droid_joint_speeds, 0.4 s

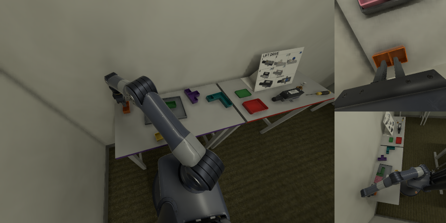R joints -37 69 37 0 74 121, 574 389 61, 0 -1 -100, -99 -10 0, 21. Torso joints 547. Base. Camera 13 145 712, 57 -8 -82, -13 -99 0

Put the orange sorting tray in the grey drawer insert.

[0.00, 0.11, 0.03, 0.00, -0.13, 0.00, 0.81, 0.000, 0.000, 0.000, 0.000]
